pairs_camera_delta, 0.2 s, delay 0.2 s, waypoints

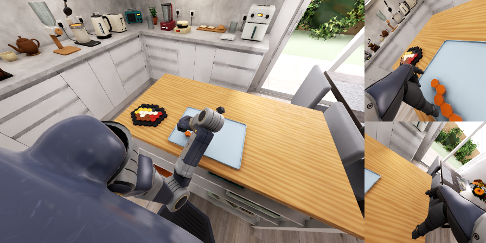R 498 58 315, 0 65 76, 58 -62 53, 96, tips 15 -12 123, 21 106 124, 4 106 125, -13 107 122, -28 104 102. L 32 52 621, -1 64 77, 62 60 -49, 71, tips 15 11 123, 15 -105 124, 6 -43 74, -10 -41 66, -21 -39 60. Base. Head 35 50. Camera 1435, 0 -65 -76

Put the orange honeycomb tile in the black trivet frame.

R: rotation rx=+0.0 ry=+0.1 rz=+0.0 | L: position x=+42 y=+31 z=-16 rotation rx=+0.0 ry=-10.5 rz=-12.3 grip=+1 thumb thumb_x=+0 thumb_y=-1 thumb_z=+0 index index_x=+0 index_y=+0 index_z=+0 middle middle_x=+0 middle_y=+0 middle_z=+0 ring ring_x=+0 ring_y=+0 ring_z=-1 little little_x=-1 little_y=+0 little_z=-1 | base forward=+0 left=+0 turn_left=+0.0 | head pan=-0.2 tilt=-0.1
